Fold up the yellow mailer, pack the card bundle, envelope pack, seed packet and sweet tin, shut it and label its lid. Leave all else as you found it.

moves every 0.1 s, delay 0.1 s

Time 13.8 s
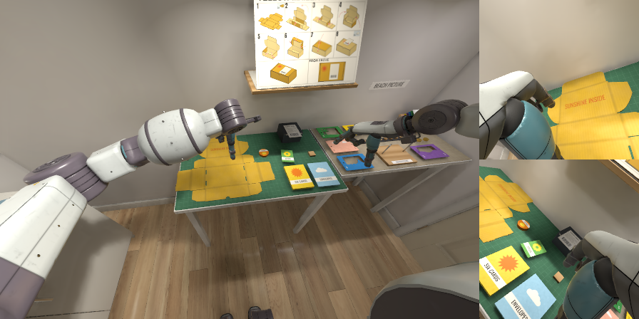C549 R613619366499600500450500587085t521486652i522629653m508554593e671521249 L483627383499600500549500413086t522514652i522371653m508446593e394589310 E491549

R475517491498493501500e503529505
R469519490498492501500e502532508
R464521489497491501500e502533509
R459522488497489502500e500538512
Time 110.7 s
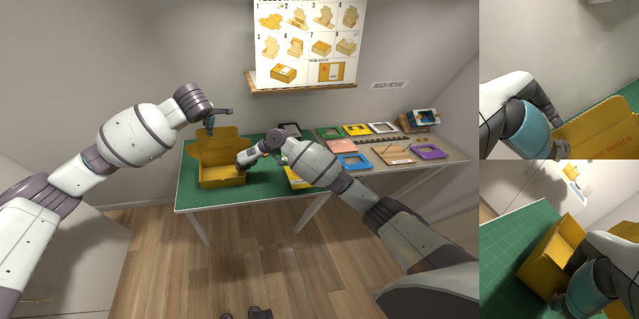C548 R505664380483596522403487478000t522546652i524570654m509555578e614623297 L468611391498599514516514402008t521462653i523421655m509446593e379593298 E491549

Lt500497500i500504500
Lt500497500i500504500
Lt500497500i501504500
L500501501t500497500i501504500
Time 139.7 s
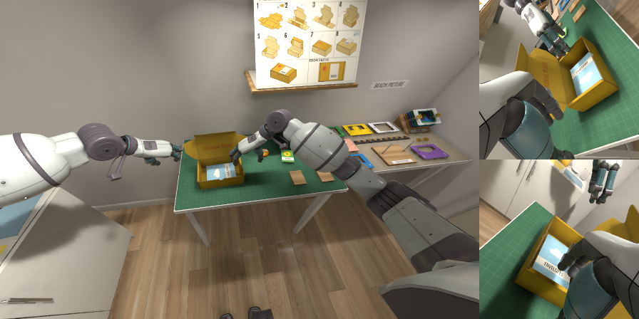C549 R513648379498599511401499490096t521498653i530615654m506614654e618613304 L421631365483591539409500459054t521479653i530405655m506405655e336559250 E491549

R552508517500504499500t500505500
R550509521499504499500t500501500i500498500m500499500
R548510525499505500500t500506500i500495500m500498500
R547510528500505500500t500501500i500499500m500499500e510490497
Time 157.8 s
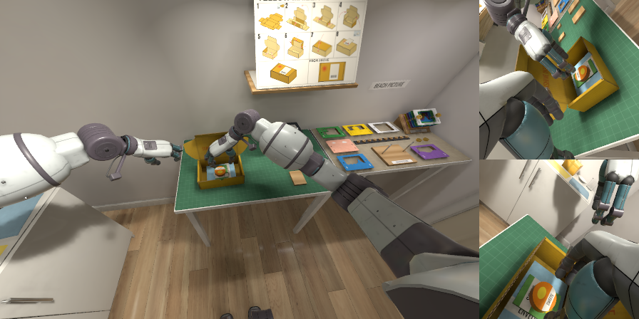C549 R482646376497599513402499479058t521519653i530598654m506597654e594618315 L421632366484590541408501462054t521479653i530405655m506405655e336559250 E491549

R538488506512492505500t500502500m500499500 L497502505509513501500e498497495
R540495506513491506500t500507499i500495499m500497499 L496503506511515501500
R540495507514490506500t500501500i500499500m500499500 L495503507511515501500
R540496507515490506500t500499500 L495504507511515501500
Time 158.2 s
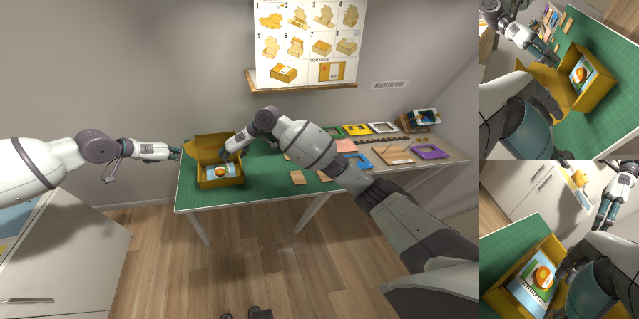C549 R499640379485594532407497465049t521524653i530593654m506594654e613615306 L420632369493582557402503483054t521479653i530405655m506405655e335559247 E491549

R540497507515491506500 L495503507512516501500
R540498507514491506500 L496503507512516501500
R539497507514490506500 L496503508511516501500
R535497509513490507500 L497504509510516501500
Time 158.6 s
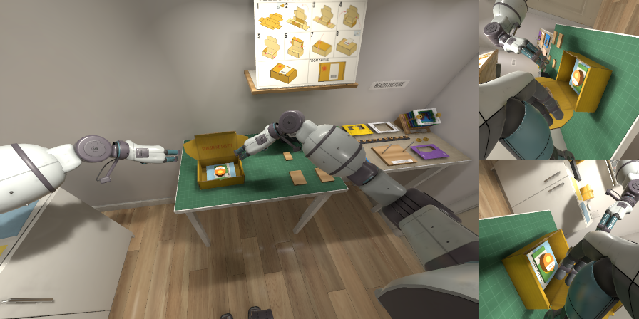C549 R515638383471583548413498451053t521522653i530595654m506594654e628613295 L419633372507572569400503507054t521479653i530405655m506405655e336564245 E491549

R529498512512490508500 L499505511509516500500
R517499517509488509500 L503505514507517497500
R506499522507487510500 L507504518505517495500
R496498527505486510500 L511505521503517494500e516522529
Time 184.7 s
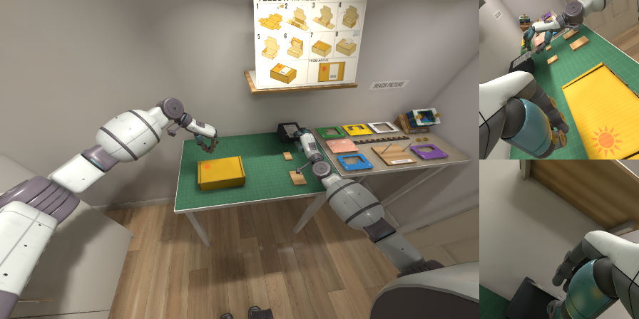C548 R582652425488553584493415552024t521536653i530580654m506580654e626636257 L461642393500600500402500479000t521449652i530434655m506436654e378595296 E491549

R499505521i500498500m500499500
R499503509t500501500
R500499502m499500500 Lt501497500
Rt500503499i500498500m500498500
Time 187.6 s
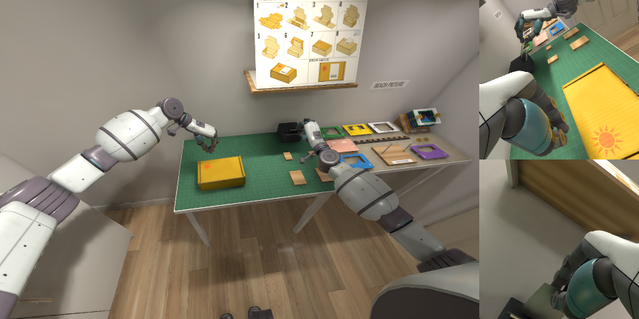C549 R582635424489553584493415552000t522549652i530566654m506568654e637625260 L461642392500600500402500479000t521448653i530434655m506436654e378595295 E491549

R464491474500499500500e507494496 Lt500498499
R455498472e498504496
R452499472500499500500e493508497
R451498471e490511498
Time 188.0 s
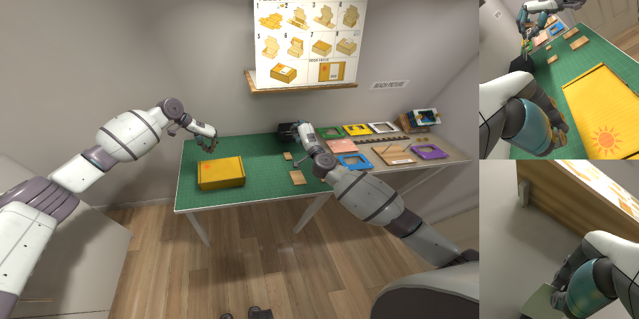C549 R568631413488553584493415553000t522549652i530566654m506568654e641621259 L461643392500600500402500479000t521448653i530434655m506436654e378595295 E491549

R451498471500498500500e488513498
R451499471m500498499e486515499 Lt501497499
R451497472e483516500
R451499472500499500500e481518500
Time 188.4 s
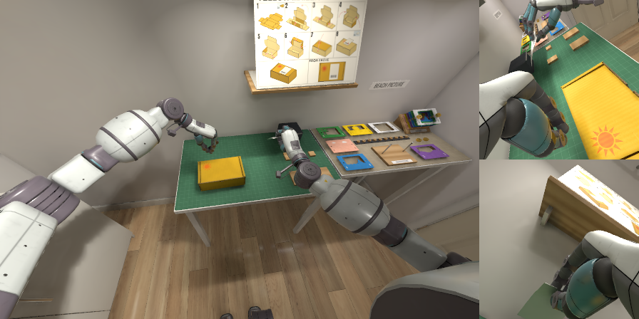C549 R547631401487553584492415552000t522549652i530566654m506568654e636626258 L461643392500600500402500479000t521448653i530434655m506436654e378595295 E491549

R451499472500498500500e479520499
R452499471e476521499
R452498471e474521499
R451500472500499501500e470521499
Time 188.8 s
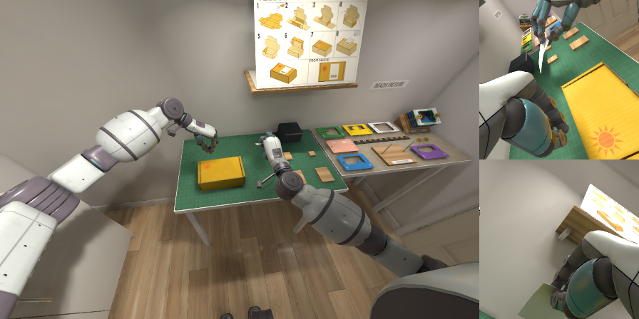C549 R526630388486553583491415552000t522549652i530566654m506567654e627635258 L462643392500600500402500479000t521448653i530434655m506436654e378595295 E491549

R450502474e466523499
R449503477500498500500e463524499
R448505479e459524499
R447505480e456522499
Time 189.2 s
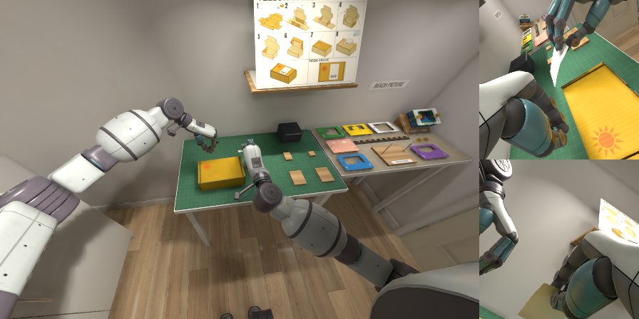C549 R505631377485553583491415552000t522549652i530566654m506567654e613645257 L462643392500600500402500479000t521448653i530434655m506436654e378595295 E491549

R447506480e454520498
R459505485500500500500e464515498
R480503493e483507499
Re497501501
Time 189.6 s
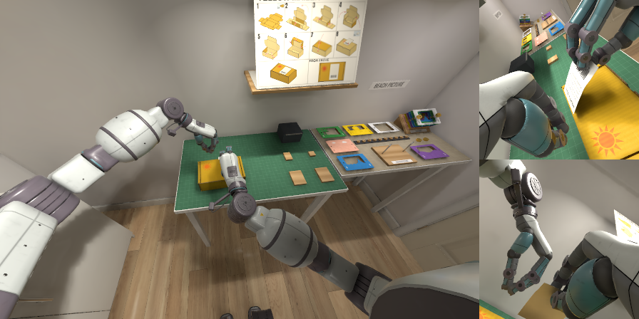C549 R484634369485553583490415552000t522549652i530566654m506567654e595653256 L462643392500600500402500479000t521448653i530434655m506436654e378595295 E491549

R502500500
hold
hold
R498506499 L510500496
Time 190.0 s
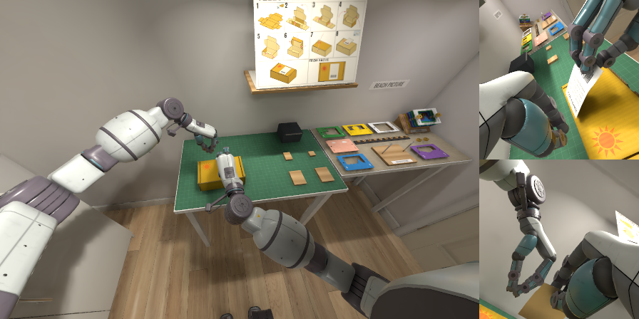C549 R483634369484553583490415552000t522549652i530566654m506567654e594654256 L461643392500600500402500479000t521448653i530434655m506436654e377595295 E491549

R497513498500499500500 L521501492
R498520495 L531503489
R501523492e503501489 L535503488
R502523490e504501488 L534507487
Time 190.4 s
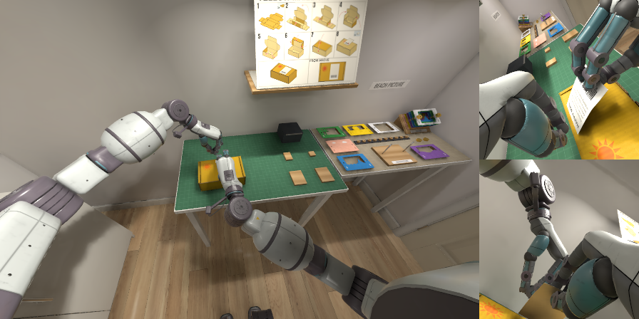C549 R483638368484553583490415552000t522549652i530566654m506567654e594654254 L469643390500600500402500479000t521448653i530434655m506436654e380596296 E491549

R501520491i500499500m500498499e504501489 L527511487
R500516494e502501492 L516514490
R500510497 L507515494
R500505498i500497499 L501514497
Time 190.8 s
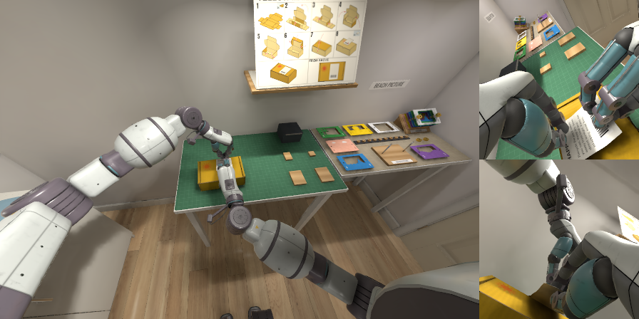C549 R483647364484553583490415552000t522549652i530567654m506566653e595655250 L480647385500600500402500479000t521448653i530434655m506436654e383599297 E491549

L500512498
L500508500
L500508500
Lt501493498i500505498m500501499
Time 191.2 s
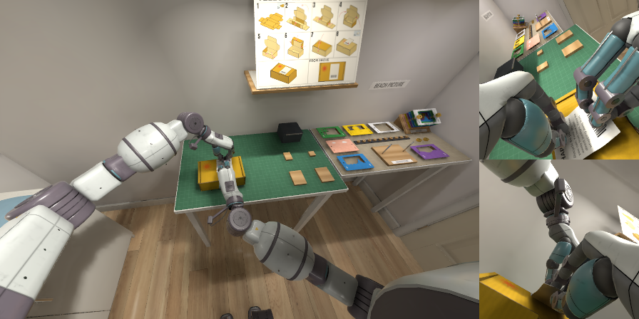C549 R483648364484553583490415552000t522549652i530567654m506566653e595655249 L481652384500600500402500479000t521448653i530434655m506436654e384602296 E491549

L500507500t502482493i499512495m500505497
L500507500500500500500t504472488i499518492m500508496
Lt504472488i498518492
Ri500498499 L500506499
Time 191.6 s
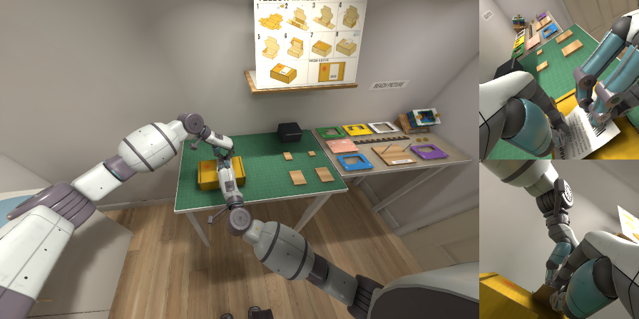C548 R483649364484553583490415552000t522549652i530567654m506566653e595655249 L481652384500600500402500479000t521445652i532436654m505438653e384602296 E491549

R500499502t500501500i500499500m500499500
R500497502t500499500i500501500m500501500 Li500518492
R500497503
R500497503499500500500t500501500i500500499m500500499
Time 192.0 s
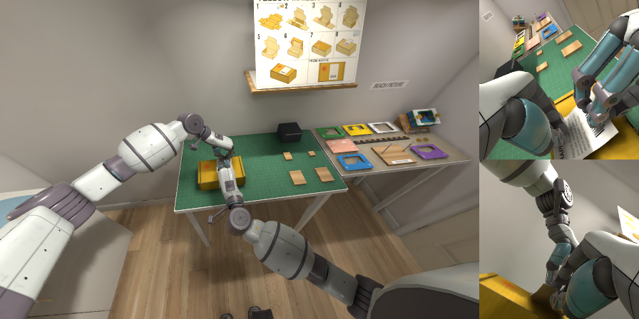C548 R483648364484553583490415552000t522548652i530567654m506566653e595655250 L481652384500600500402500479000t520445652i531436654m505438653e384602296 E491549

R500496503494500499500t499500500i500501500m500501500 Lt504482493i494510496m501504498
R500496504489500498500t500498500i500502500m500502500 Lt503486494i493506497
R500496505486500497500t500493500i500507501m500507501e498497517 Lt503487495
R499498505484500497500t499495500i500503500m500503500e497496521 Lt504491497i498507497m501503499
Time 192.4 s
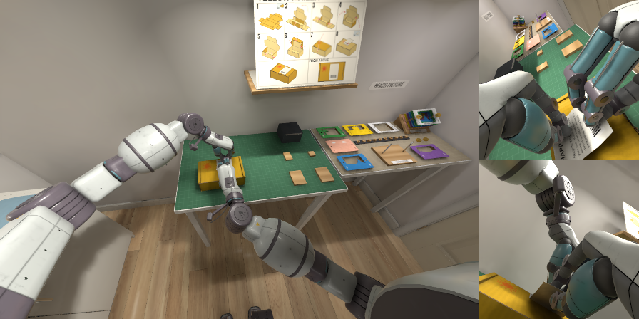C548 R483647365484560579489420559000t522548652i530568654m506568653e594655252 L481652384500600500402500479000t519440650i532439653m505437653e384602296 E491549

R499498505484500497500t499492500i500505500m500505500e496496522 Lt505489496i499510496m501504498
R499499504484500497500t499489500i500507500m500507500e494496523
R500500503484500497500t499488501i500508501m500508501e493496523 Lt505490496i498508496
R500500503484500497500t499490501 Lt505492497i498507497m501504499
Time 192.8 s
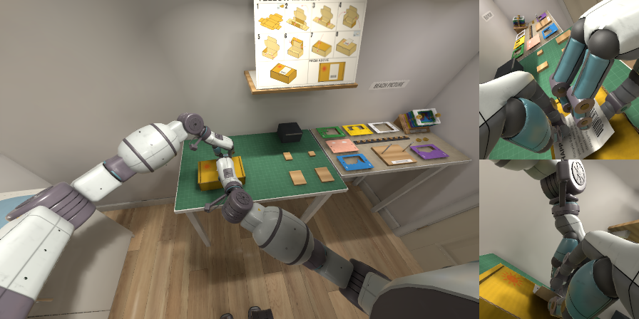C548 R483647366487576563486436575016t522538652i530575654m506575653e593653261 L481652384500600500402500479000t518440650i531438654m505436653e384602295 E491549

R501500500487500498500t499493501 Lt503497498i499504498m500502500
R501499496491500498500t499499501i499499500m500499501 Lt503501499i500502499m500500501
R501499492494500498500t500505499i499497499m500499500 Lt502506501i501498501m499498502
R501498488496500499500t501510498i500495498 Lt501506501i501497502m499497502
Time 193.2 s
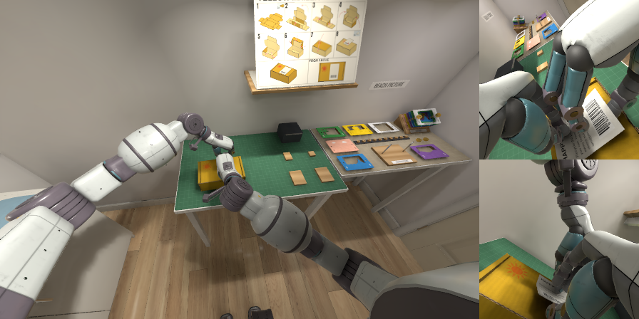C549 R483648365490587548483451586029t521530653i530580655m506580654e590652267 L481652384500600500402500479000t518441650i531438653m505437653e384602295 E491549

R502499483t501509498m500499499e505501493 Lt501506501i501496502m499496502
R505500479501500500500t501505500i500498500e509501486
R507505476505501501500t500496501i500503501m500499500e515502475 Lt500506501i501495502m499496503
R509512474508501502500t499498502i500501502m500498501e519503465 Li502494502m498495503
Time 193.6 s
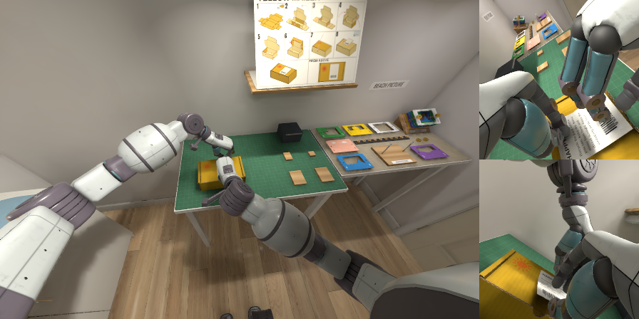C549 R485647357491588547483452586016t522540652i530575654m506578654e593653261 L481652384500600500402501479000t518443649i532439654m504437653e384602295 E491549

R511519474511501502500t500498501i500502501m500501501e522502458
R510523478512500502500t500505499i500497499m500500499 Lt499506501
R505526490508500501500t500502500i500499500m500499500
R501526502504500501500 Li502494502m499494503
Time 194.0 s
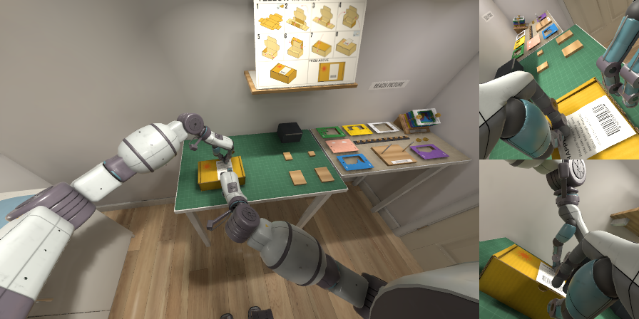C548 R488653348489581558485441579019t522538653i530576654m506578654e600653248 L481652384500600501402500479000t518444649i532439654m504437653e384602296 E491549

R498518508
R499510507500500500500
R500504504 Li501495502
Lt500496499i500499500m499497502
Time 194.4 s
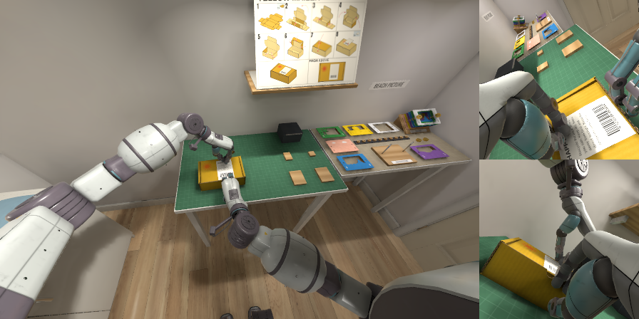C549 R488661350488579561486438577016t521539653i530576655m506575654e601653245 L481652384500600501402500479000t517449650i533437654m504436654e384602295 E491549

Lt501486495i499506497m499501500
Lt502476489i498513493m500504498
R500501502m499502501 Lt501484493i498509496m500502500
L500505496t501494497i498502499m500499501
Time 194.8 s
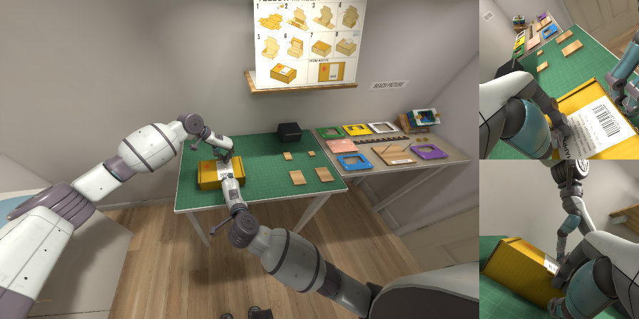C548 R488661350488579561486438577016t521539653i530576655m506575654e600653245 L481652384500600501402500479000t517443648i533441653m503437653e384602295 E491549

L501505491t500503501i498495502m499496503
Rm500503501 L502506487t499509502i499493503m499495503
L502506486e493501494
L501506487i501496502e494500494
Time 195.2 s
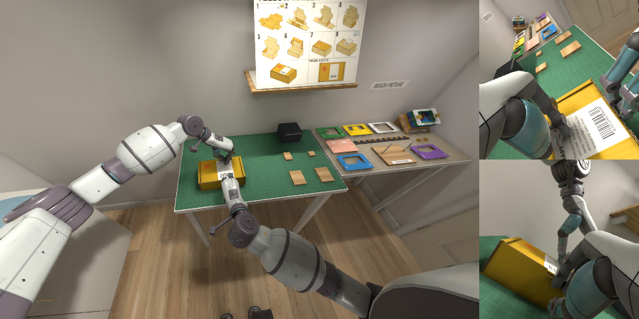C549 R488661350488579561486438577016t521539653i530576655m506575654e600653245 L481652381500600501402500479000t517443648i532439654m503436653e382603294 E491549

Rm500504501 L501507487e495502494
L501507487t502491498i500505498m500500501
L501507487t504479493i498513494m501505498
L501507487t504475490i498515492m501506497
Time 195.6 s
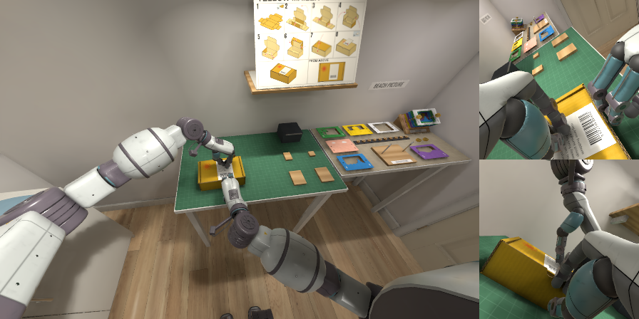C548 R488661350488579561486438577016t521539653i530576655m506576654e600653245 L482653376500600501402500479000t517446649i532438654m503436654e379603291 E491549

L501506487t503485495i498509496m501503499
Rm500504502 L501505487t501495499i498501500m501500501
L501505487t500505502i498494503m501499502
L502506487t499510503i499493503m500497503
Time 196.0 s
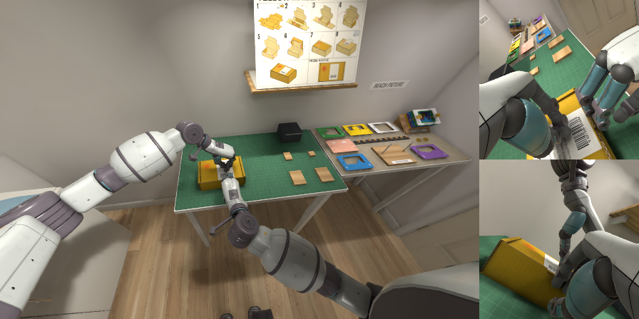C548 R488661350488579561486438577016t521539653i530576655m506575654e600653245 L483653371500600501402500479000t518439647i532441653m503435654e377603288 E491549

L502506487i500494502m500497502
L502506487t499509502i501495502
Rm499505502 L501506489
L499506498i502495502m499496503
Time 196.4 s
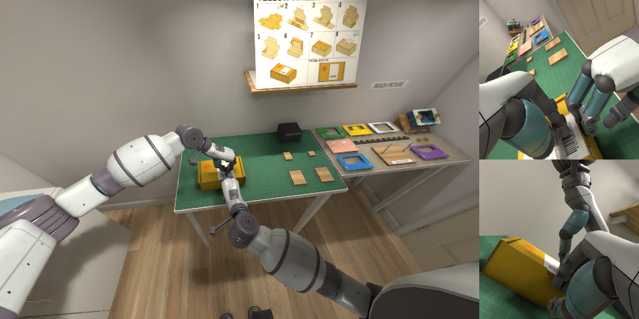C548 R488661350488579561486438577016t521539653i530576655m506576654e600653245 L484653366500600501402500479000t517441647i532440654m503435654e376604287 E491549

L497505508
L496505514i501496501
L496506516
L496506517m499496502
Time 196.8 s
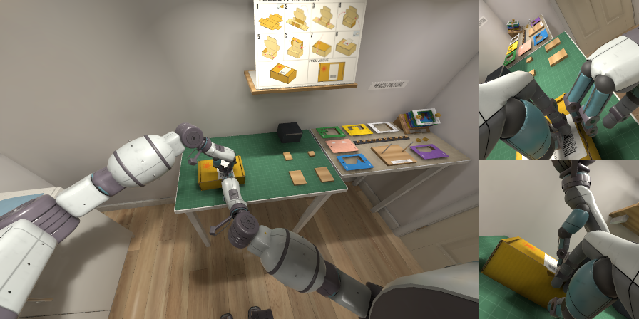C548 R488661350488579561486438577019t521539653i530576655m505580656e600653245 L483653368500600500402500479000t517447649i533436655m504436654e377604288 E491549

Rm501498499 L496506517t500492497i499505498m499499501
Rm501497499 L496506517t501482492i498512494m499502499
Rm501497499 L496506516t501480491i498514494m500503499e505497507
Rm500498499 L496505516t500489495i498506497m500500501
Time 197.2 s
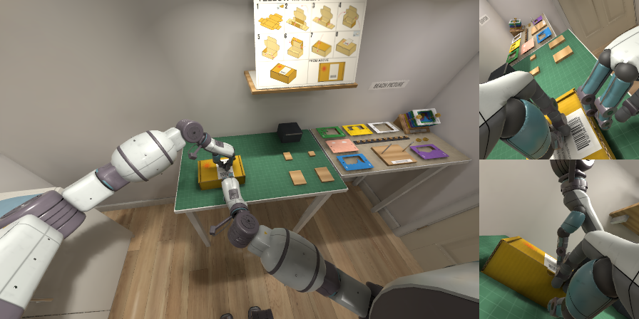C548 R488661350488579561486438577018t521539653i530576655m506579655e600653245 L482653374501600500402501479000t517445648i533440653m503437653e379604291 E491549

L496505516t500498499i498498501m500497503
L496505516t499506502i498492503m499495504
L496505516t500507502i500493503m499495504
L496506516m498495503
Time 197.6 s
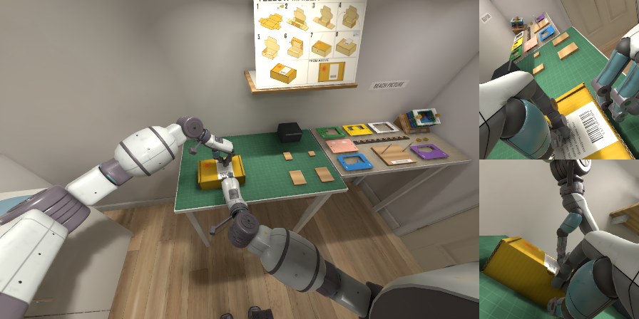C548 R488661350488579561486438577017t521539653i530576655m506577654e600653245 L481653380500600500402500479000t516444648i531441653m503436653e381602294 E491549

L496506515m498494503
L497506510
Li500499500
Lt500497499i499502499m499496503
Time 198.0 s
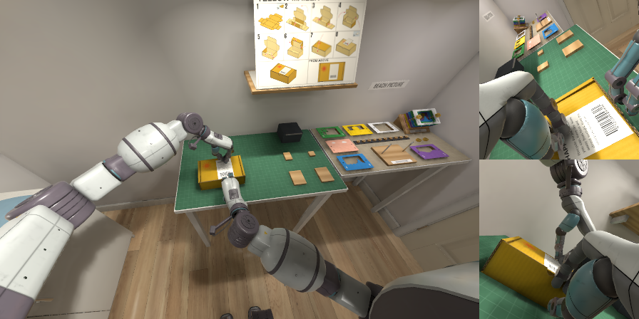C548 R488661350488579561486438577017t521539653i530576655m506577654e600653245 L480652385501600500402501479000t517449649i532437655m503436654e384602296 E491549

Lt501486495i499509496m499500501
Rt500499500i500501500m500501500 L498505502t502477490i498515493m499503499
R501501495t500496500i500505500m500505500 L498494502t501484493i499510495m499501500
R503500490t500499500i500501500m500501500e506498494 L497482501t501492496i499505498m499499501
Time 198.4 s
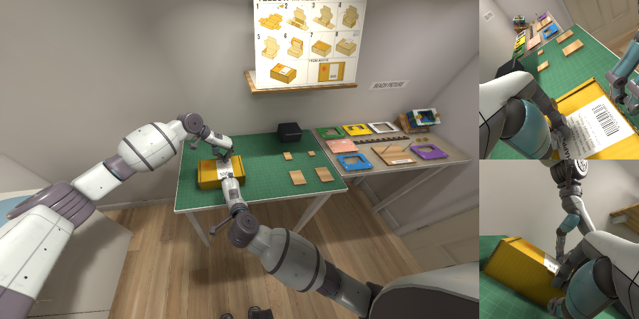C548 R488661350488579561486438577017t521539653i530576655m506577654e600653245 L480652385500600500402500479000t517444648i532441653m503437653e384602296 E491549

R509498489t500497500i500503500m500503500e512495494 L491475496501500500500t501506501i500494502m499493502
R517497492t500494500i500506500m500505500e518492495 L483475489502500501500t499527504i500474505m498478504
R527496498t500491500i500509500m500509500e527487496 L470481481504500501500t497539504i501461504m499466503
R535492504t500489500i500511500m500511500e534482498 L459484476505500501500t501538503i501466502m500477501
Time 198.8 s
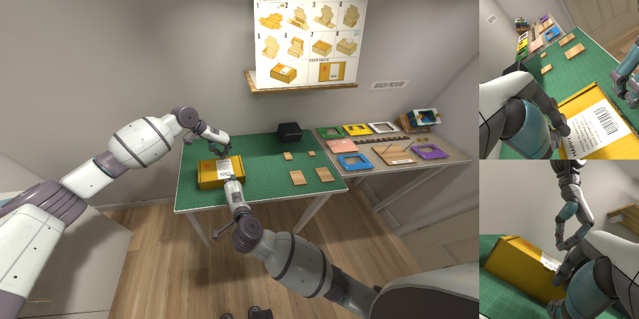C549 R493660346488579560486438578029t521533653i530583655m506583654e608650242 L475642382499600503402500479012t516456649i533428656m500421658e375597291 E491549

R539492506t500489500i500511500m500511500e537479499 L453486473506500501500t503522501i498481499m501484499
R539493505t500489500i500510500m500510500e538477499 L454488473506500501500t504509501m503495498
R540492506e537475499 L454487473506500501500t503501501m503497498
R541491507e536473498 L454486473505500501500i499500499m503500498
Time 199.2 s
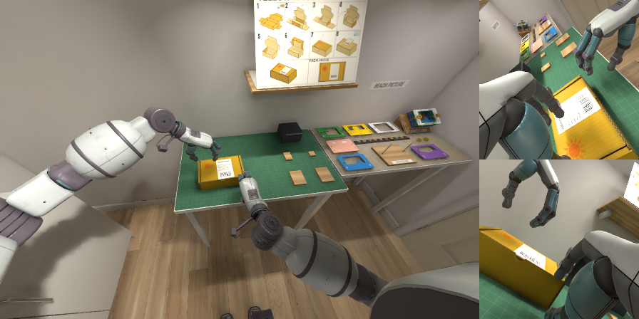C549 R508657348488579560486438577053t521522654i530595655m506595655e621643241 L458637373498599511402500479064t518485651i531401656m502400657e362593279 E491549

R540492506e536472498 L454486473505500502500m502501499
R536492505e533472499 L458488475505500502500t501499501
R523495503 L473493484
R508498502 Lt501499501
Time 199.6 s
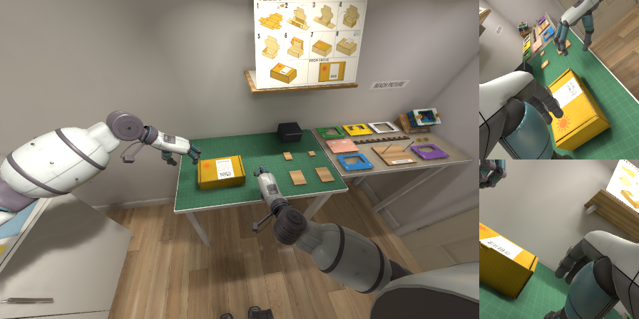C549 R524653350488579560486438578060t521518653i530597655m506598655e636631241 L439631362496598520402500478063t519484652i530402655m505400655e348586260 E491549

hold
Lt501499500m501501499
Lt501499500
R500500499
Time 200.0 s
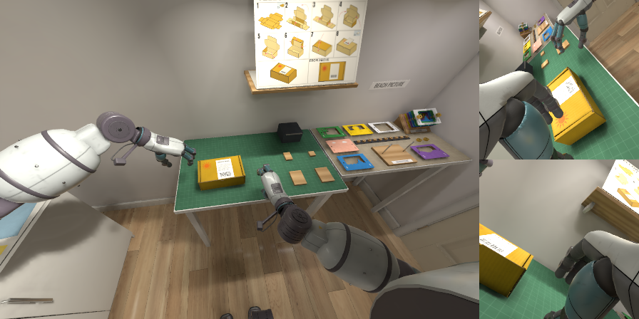C549 R526652350488579560486438578060t521518653i530597655m506598655e638629240 L437630360495598520402500479061t521483653i530401655m506401655e346585258 E491549

R501500498 L499500498
R501501498
hold
hold
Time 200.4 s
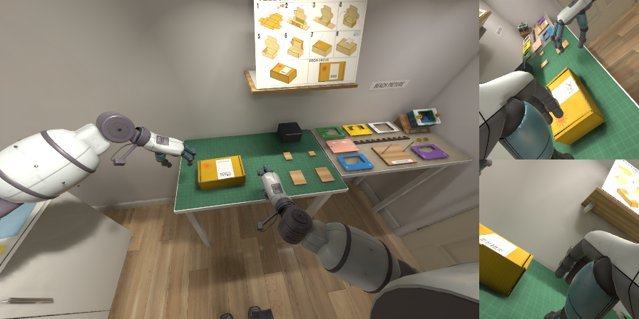C549 R526652350488579561486438577060t521518653i530597655m506598655e638629240 L436630360495598520402500479061t521483653i530401655m506402654e346585258 E491549

R500500500
hold
hold
hold
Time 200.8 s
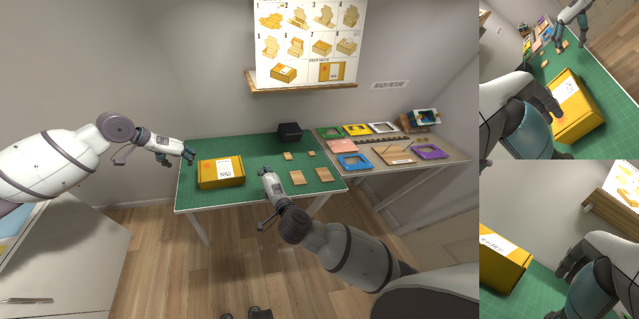C549 R526652350488579561486438577060t521518653i530597655m506598655e638629240 L436630360495598520402500479061t521483653i530401655m506402654e346585258 E491549

hold
hold
hold
